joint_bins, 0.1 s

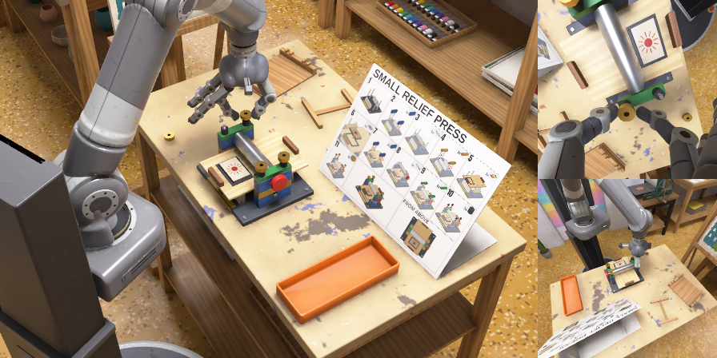R joints 25 25 32 111 -33 57 -129, 555 16 150, 0 0 -100, -65 76 0, 27, tips 0 -26 176, 30 124 157, 0 24 178, -30 125 157. Torso joints 778. Base. Camera -530 -834 1305, 57 41 -71, 58 -81 0

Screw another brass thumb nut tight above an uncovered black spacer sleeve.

123 127 122 128 132 127 151 37 128 130 127 128 127 129 128 125 127 128 127 129 128 128 128 128
